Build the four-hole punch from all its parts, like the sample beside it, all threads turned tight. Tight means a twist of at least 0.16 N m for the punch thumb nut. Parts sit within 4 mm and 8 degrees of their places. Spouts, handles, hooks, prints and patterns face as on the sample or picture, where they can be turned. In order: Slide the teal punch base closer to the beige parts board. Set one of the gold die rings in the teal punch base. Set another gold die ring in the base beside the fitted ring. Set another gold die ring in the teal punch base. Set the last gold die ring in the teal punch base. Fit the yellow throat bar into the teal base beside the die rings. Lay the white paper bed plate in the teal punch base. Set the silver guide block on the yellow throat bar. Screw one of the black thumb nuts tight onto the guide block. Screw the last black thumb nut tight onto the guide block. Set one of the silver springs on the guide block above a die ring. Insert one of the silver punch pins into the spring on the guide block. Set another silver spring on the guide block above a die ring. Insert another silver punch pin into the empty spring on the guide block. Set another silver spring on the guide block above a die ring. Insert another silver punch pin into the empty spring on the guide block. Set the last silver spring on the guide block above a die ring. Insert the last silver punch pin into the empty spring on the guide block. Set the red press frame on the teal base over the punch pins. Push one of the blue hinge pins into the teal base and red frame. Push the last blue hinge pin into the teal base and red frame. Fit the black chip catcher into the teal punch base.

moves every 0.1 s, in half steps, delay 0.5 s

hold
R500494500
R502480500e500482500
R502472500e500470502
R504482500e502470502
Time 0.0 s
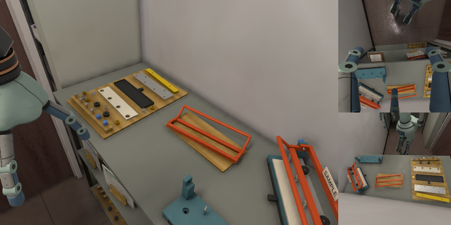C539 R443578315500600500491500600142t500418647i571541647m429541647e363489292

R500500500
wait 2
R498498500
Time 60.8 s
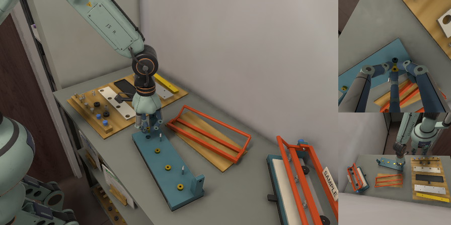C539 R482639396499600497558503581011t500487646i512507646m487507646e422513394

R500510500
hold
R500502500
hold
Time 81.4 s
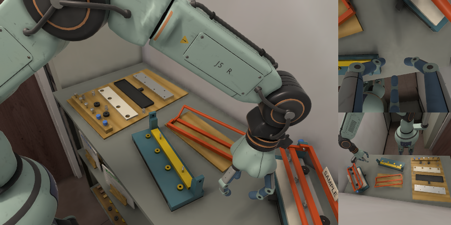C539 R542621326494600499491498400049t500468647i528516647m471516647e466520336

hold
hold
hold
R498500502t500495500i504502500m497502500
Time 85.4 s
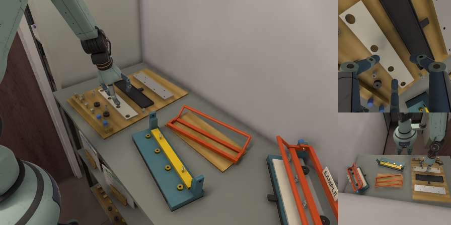C539 R446642451518597514590489459075t500454647i540523647m461523647e421510391

hold
hold
R502504500
R502510502
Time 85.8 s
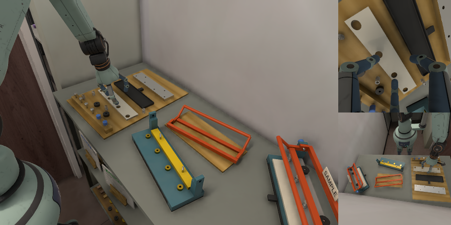C539 R444644454518597514591489461075t500454647i540523647m461523647e420512395

R504518504
R504524504502500498500
R504520504
R502512502
R502504500
R500502500
hold
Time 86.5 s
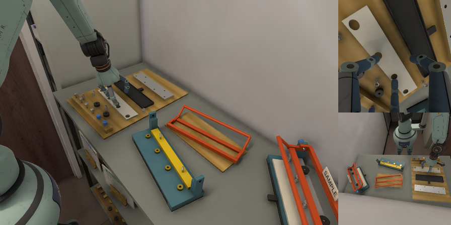C539 R445646454518597514591489461075t500454647i540523647m461523647e421514396

Rt500506500i495497500m505497500
Rt500512500i489494500m510494500
Rt500512500i489494500m510494500
Rt500509500i489493500
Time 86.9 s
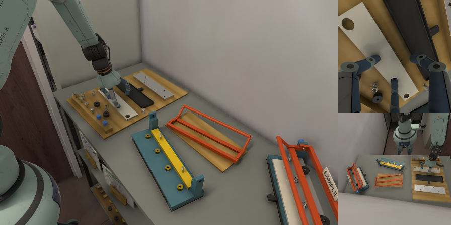C539 R445649455519597515591488461075t500454647i540523647m461523647e421516398

Rt500502499i499499499m503496499
Ri500500499m504495498
Rm504494498
Rt500503499
Rm503495499
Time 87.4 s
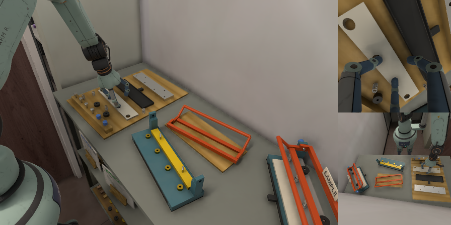C539 R445649455519597515591488461061t500462647i532519647m466521647e421516398

hold
hold
R500500500498500502500
R502500500495500507500
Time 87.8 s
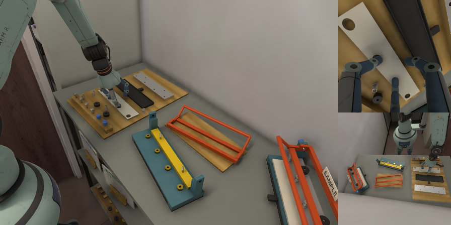C539 R445649455519597515591488461058t500461647i529517646m467521647e421516398

R504502502489500511500t500505499i499499499m504495498
R502504504488500517500
R502504504486500520500
R504502502484500520500
R502504502484498520500m505496499
R502504504486500520500
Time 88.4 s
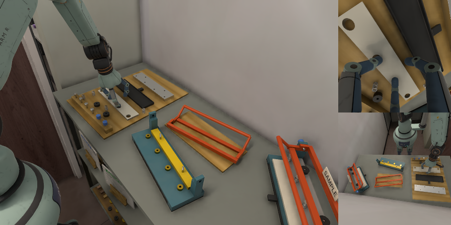C539 R445649454516598512592490461058t500461647i529517646m467520647e422516398

R502502502489500515500
R502502502495500509500
hold
hold
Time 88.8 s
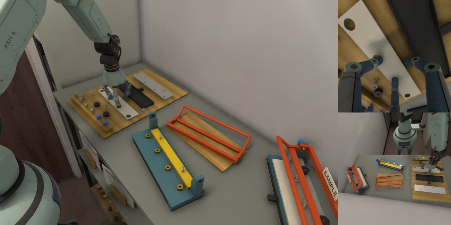C539 R446650455502600501592499462055t500463646i528516645m468520646e426520400

Rt500504499i498499500m504496499
Rt500509498i492495498m510493497
Rt500511497i489494497m513491496
Rt500512497i490494496m514490495
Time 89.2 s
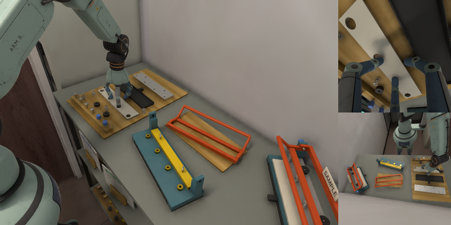C539 R446651455493600494592505462054t500464646i528516645m469519646e429525402

Rt500512497i492496497m515489495
Rt500513496i491495496m516488494
Rt500514496
Ri491495497m517487494
R498500500502500496500
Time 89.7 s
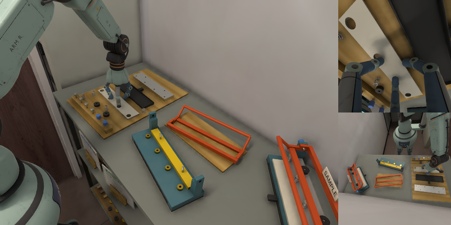C539 R446651455493600495592505462048t500465646i523513644m471520646e429525402

R498500498505500491500
R498498498507500491500
R498498498507500491500
hold
R500500500502500498500
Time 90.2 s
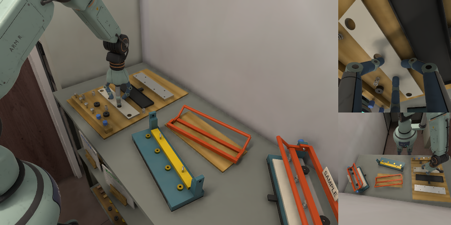C539 R446650455493600495592505462047t500465646i522512643m471520646e429525402

hold
hold
hold
R500498500
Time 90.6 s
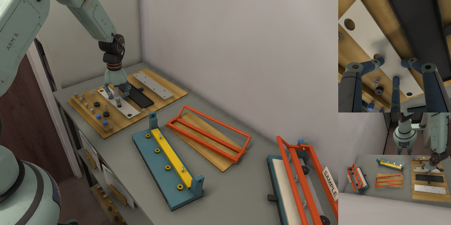C539 R446650455499600499592501462046t500466646i522512644m472520646e427522400

R500490500
R500478500
R500468500
R500472500
R500482500
hold
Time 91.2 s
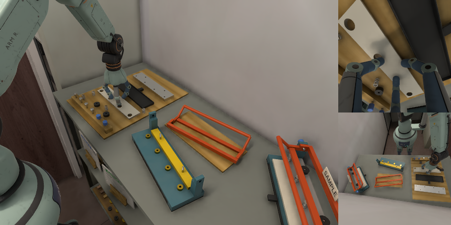C539 R446650455500600500592500462046t500466646i522512644m472520646e427521400

hold
hold
R500498498500498500500
R500496496500496500500
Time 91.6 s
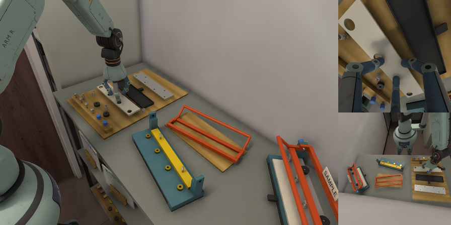C539 R446644455500600500592500462046t500466646i522512644m472520646e426518398

R499492488500490500500
R500488476500484500500
R498482464500474500500
R498476456500468500500
